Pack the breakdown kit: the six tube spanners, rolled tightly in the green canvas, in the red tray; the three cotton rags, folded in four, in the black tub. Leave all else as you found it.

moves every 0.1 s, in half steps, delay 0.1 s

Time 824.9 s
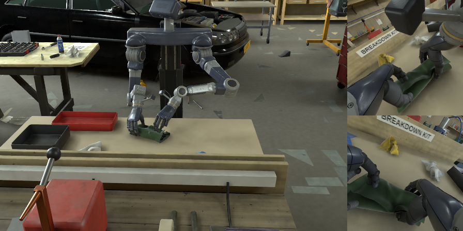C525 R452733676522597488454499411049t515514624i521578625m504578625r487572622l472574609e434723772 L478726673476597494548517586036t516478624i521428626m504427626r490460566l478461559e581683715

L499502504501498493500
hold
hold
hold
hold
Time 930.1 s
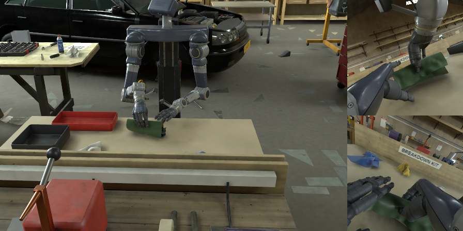C525 R461721674525592470486473405008t515526625i520552626m503545625r488549620l473550609e424718778 L478729685453566442514571569096t516484627i525364606m504353608r483361603l463379588e549723797

Lt499502500
Lt500503500
hold
Lt498516499
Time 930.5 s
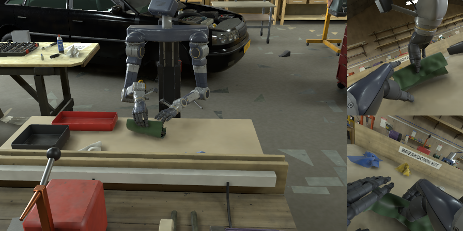C525 R461721674525592470486473405008t515526625i520552626m503545625r488549620l473550609e424718778 L478729685453566441514571569096t515484627i525364606m504353608r483361603l463379588e549723797

Lt498515499
hold
hold
hold
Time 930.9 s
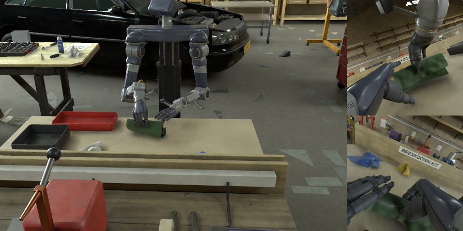C525 R461721674525592470486473405008t515526625i520552626m503545625r488549620l473550609e424718778 L478728685453566441514571569096t515488628i525364606m504353608r483361603l463379588e549723797

hold
hold
hold
hold
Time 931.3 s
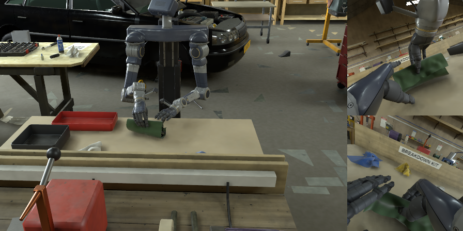C525 R461721674525592470486473405008t515526625i520552626m503545625r488549620l473550609e424718778 L478728685453566441514571569096t515488628i525364606m504353608r483361603l463379588e549723797

hold
hold
hold
hold
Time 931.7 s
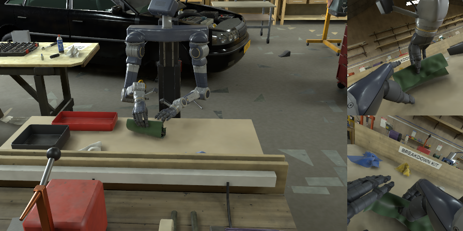C525 R461721674525592470486473405008t515526625i520552626m503545625r488549620l473550609e424718778 L478728685453566441514571569096t515488628i525364606m504353608r483361603l463379588e549723797

hold
hold
hold
hold
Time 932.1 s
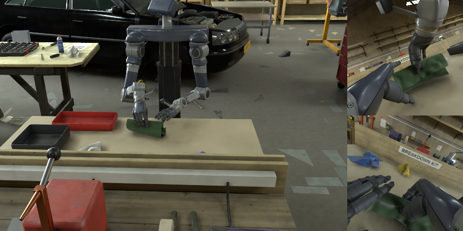C525 R461721674525592470486473405008t515526625i520552626m503545625r488549620l473550609e424718778 L478728685453566441514571569096t515488628i525364606m504353608r483361603l463379588e549723797

hold
hold
hold
hold
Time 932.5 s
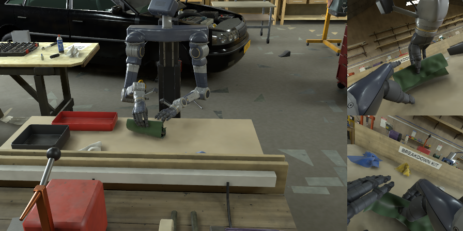C525 R461721674525592470486473405008t515526625i520552626m503545625r488549620l473550609e424718778 L478728685453566441514571569096t515488628i525364606m504353608r483361603l463379588e549723797

hold
hold
hold
R501500501 L502498504
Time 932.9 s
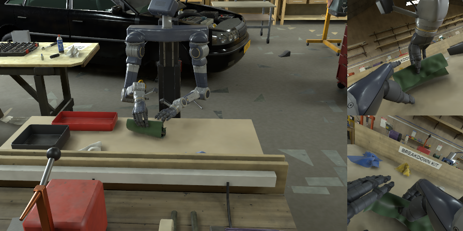C525 R461721674525592470486473405008t515526625i520552626m503545625r488549620l473550609e424718778 L478728685453566441514571569096t515488628i525364606m504353608r483361603l463379588e549723797

R501502501 L502492507
R500504500 L502488507
R499504501 L503486506
R499504501 L500484506t498504499
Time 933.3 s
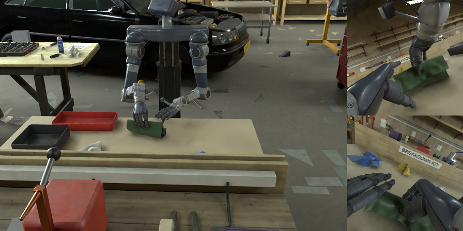C525 R461722673525592470486473405007t515526625i520552626m503545625r488549620l473550609e425718779 L478726686453566442514571569096t513498626i525364606m504353608r483361603l463379588e550723797

R501506501 L500484506
L502490504
hold
hold
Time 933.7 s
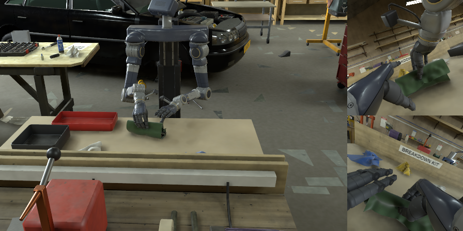C525 R461723673525592470486473405007t515526625i520552626m503545624r488549620l473550609e425719779 L478724686453566442514571569096t512500626i525364606m504353608r483361603l463379588e551723796

hold
hold
hold
hold
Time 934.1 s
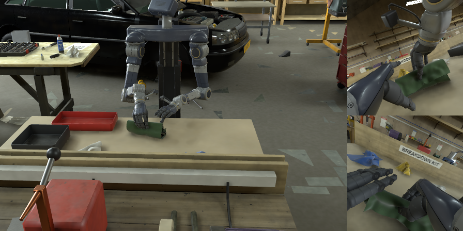C525 R461723673525592470486473405007t515526625i520552626m503545624r488549620l473550609e425719779 L478724686453566441514571569096t512500626i525364606m504353608r483361603l463379588e551723796

hold
hold
hold
hold
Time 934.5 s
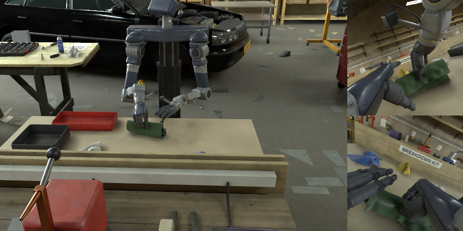C525 R461723673525592470486473405007t515526625i520552626m503545624r488549620l473550609e425719779 L478724686453566441514571569096t512500626i525364606m504353608r483361603l463379588e551723796

hold
hold
hold
hold
hold
